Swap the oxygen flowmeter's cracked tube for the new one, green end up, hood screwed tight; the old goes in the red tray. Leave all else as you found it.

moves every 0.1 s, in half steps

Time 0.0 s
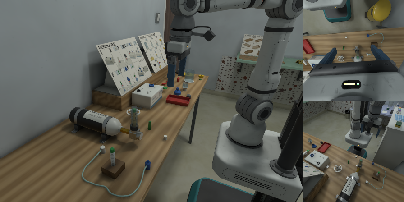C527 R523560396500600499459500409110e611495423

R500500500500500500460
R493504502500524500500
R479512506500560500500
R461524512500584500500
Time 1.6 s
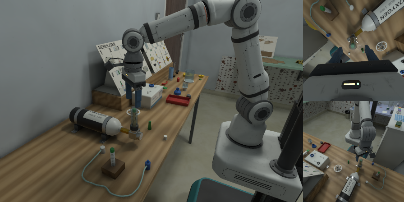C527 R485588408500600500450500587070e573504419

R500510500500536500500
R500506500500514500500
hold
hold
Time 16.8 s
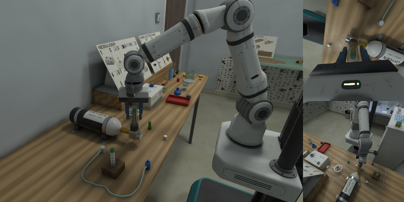C527 R486606408500600500400500497039e568507418

R501498498500500500460
hold
R500500500
hold
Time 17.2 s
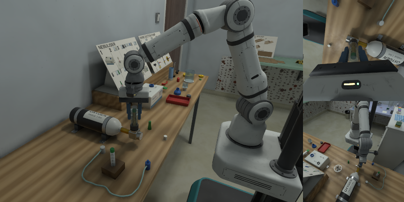C527 R486606408501600500400501497029e568507418

hold
hold
R499500502499492502500
R499500502500454500500
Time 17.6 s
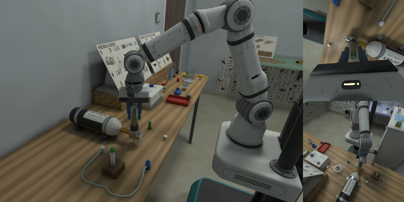C527 R486606408500600500400500491029e568506418

R499500502500412500500
R499500502500390500500
R498500501500384500500
R498500501500384500500
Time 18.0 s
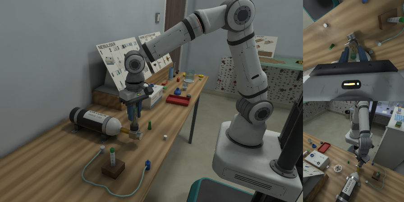C527 R486606408500600500436500424029e568506418

R498500501500384500500
R498500499500384500500
R498500499501384498500
R498500499501386498500
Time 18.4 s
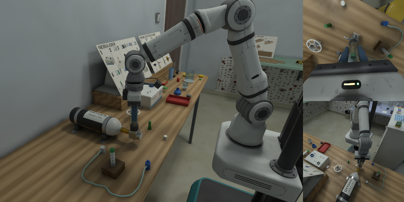C527 R486606408500600500513500401029e569506418

R498500499501386498500
R496500499501384498500
R497500497502384499500
R499500498502384499500
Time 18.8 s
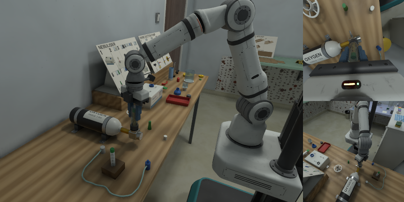C527 R486606408500600500582500443029e569506418

R499500498502384499500
R499500498502386499500
R499500498502386499500
R499500498502384499500
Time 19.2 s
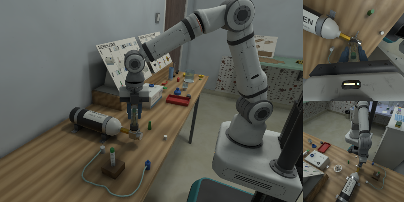C527 R486606408500600499598500522029e568506418

R499500498502384499500
R501500498502384499500
R501500498502384499500
R501500498502384499500
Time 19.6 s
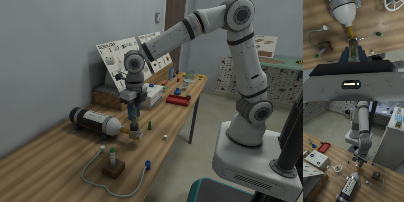C527 R486606408500600499558501581029e568506418

R501500498502392501500
R501500498502432501500
R501500498502474501500
hold
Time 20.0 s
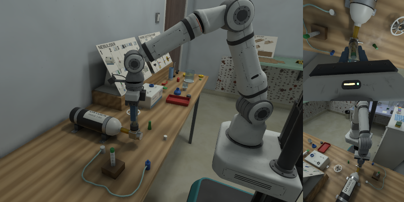C527 R486606408500600499510501600029e568506418

hold
R502500499502502501511
hold
hold
